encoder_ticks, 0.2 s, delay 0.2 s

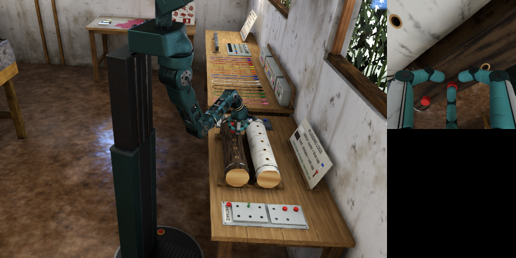R joints -70 22 93 -16 -77 -156, 270 438 139, -1 1 -100, -72 -70 0, 29, tips 0 -23 136, 20 12 136, -19 11 136. Torso joints 764. Base. Camera 533 -1089 1063, -27 81 -51, 94 35 5
1251,2295,3102,1863,1166,277,29,0,-23,136,20,12,136,-19,11,136,764,0,0,2048

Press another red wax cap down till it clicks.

1315,2268,3190,1855,1101,265,38,0,-23,136,21,12,136,-28,16,143,764,0,0,2048
